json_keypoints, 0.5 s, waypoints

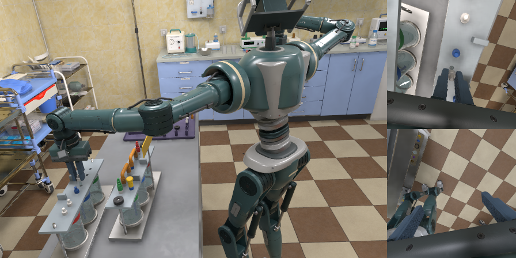R 281 -386 340, 0 0 -100, 0 -100 0, 110. L 220 713 183, -1 -1 -100, 63 78 -1, 14. Base. Camera -626 875 731, 71 -54 -46, -63 -78 -5
{"right": {"points": [280.9, -386.0, 459.8, 280.9, -321.0, 339.8, 280.9, -451.0, 339.8]}, "left": {"points": [220.6, 714.6, 303.5, 230.5, 726.5, 183.3, 209.2, 700.3, 183.7]}, "base": [0.0, 0.0, 0.000]}

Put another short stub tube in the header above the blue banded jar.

{"left": {"points": [220.4, 714.6, 290.9, 229.0, 725.0, 170.8, 210.2, 701.9, 171.1]}}
